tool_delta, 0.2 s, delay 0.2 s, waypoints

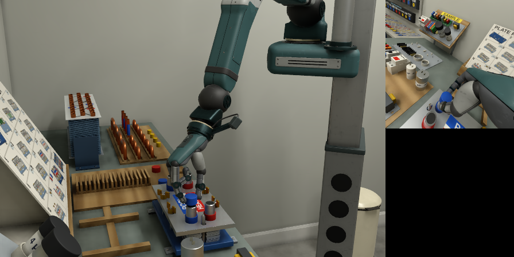R -6 408 865, 16 94 -28, -87 0 -49, 12, tips 15 28 124, 15 66 125, 6 45 63. Base. Camera 526, 0 28 96, 100 0 0

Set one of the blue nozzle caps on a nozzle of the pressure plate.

R499499505500500500488t500511497i502489497m500500500 B500500500
